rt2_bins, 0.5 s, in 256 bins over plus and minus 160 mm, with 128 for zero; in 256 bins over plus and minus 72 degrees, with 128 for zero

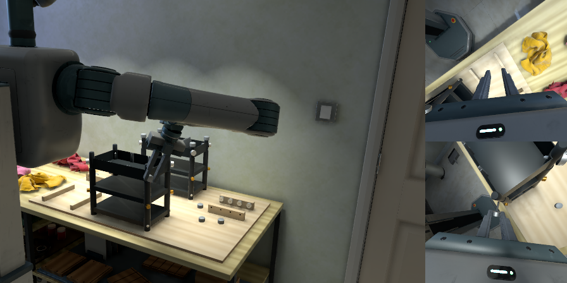R 414 -152 1030, -12 37 -92, 70 -63 -34, 23. L 462 418 1013, 0 0 -100, 42 91 0, 32. Base. Camera -626 -879 1511, 87 41 -26, 44 -90 5

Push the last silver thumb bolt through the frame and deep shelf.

0 135 135 128 128 128 128 255 128 128 128 128 128 128 191 128 128 128
